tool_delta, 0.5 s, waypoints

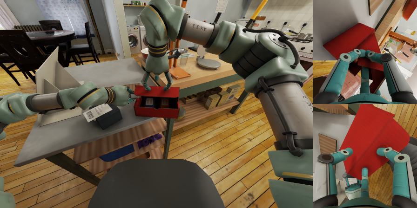R 3 251 407, 0 97 24, 1 24 -97, 66, tips 0 -41 146, 36 21 147, -36 21 146. L -109 335 431, 47 54 69, -42 -56 72, 2, tips 0 7 146, 7 -1 146, -11 -6 147. Base. Head 0 42. Camera 1284, 0 67 74, 100 0 0

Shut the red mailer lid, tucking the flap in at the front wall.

R500500500500500500499t500499500i500500500m500500500 L502499501500501500559t500531501i528481500m475485499 B500500500
